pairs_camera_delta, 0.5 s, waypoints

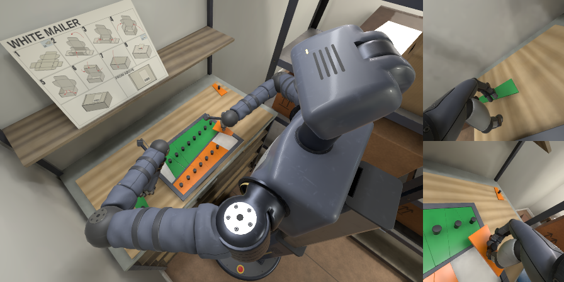R 66 -74 1025, -3 56 83, 9 -83 56, 6, tips 15 34 124, 24 54 125, 6 57 125, -10 43 56, -22 42 51. L -270 202 828, -1 57 82, 59 -66 46, 36, tips 15 -21 124, 23 -72 125, 6 -73 126, -10 -41 66, -21 -39 59. Base. Camera 889, 1 -56 -83

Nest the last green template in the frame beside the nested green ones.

R: position x=+16 y=+45 z=-1 rotation rx=-0.6 ry=+6.1 rz=+7.4 grip=-6 thumb thumb_x=+2 thumb_y=+13 thumb_z=-4 index index_x=-2 index_y=-7 index_z=-2 middle middle_x=+0 middle_y=-6 middle_z=-3 ring ring_x=+0 ring_y=+0 ring_z=+0 little little_x=+1 little_y=-1 little_z=+1 | L: position x=-28 y=+75 z=-23 rotation rx=+0.6 ry=-0.5 rz=-0.6 grip=+1 thumb thumb_x=+0 thumb_y=+0 thumb_z=+0 index index_x=+0 index_y=+0 index_z=+0 middle middle_x=+0 middle_y=+0 middle_z=+0 ring ring_x=+0 ring_y=+0 ring_z=-1 little little_x=+0 little_y=+0 little_z=+0 | base forward=+0 left=+0 turn_left=+0.0
